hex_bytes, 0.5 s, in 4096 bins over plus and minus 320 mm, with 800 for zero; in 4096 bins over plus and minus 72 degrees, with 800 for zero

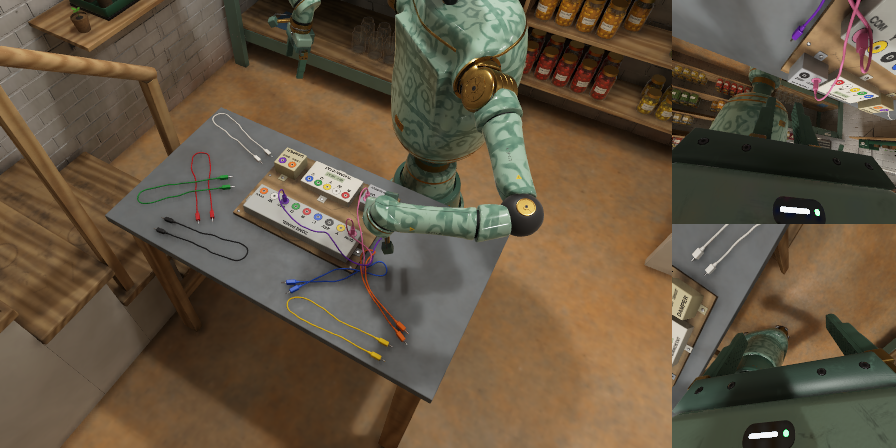R -130 997 1347, -20 98 -6, -32 -1 95, 110. L 146 1018 782, 19 71 67, -96 0 27, 24. Base. Camera 1195, 0 81 58, 100 0 0

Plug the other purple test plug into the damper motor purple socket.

80080080080080080000098480098B8038097FABC7800800800
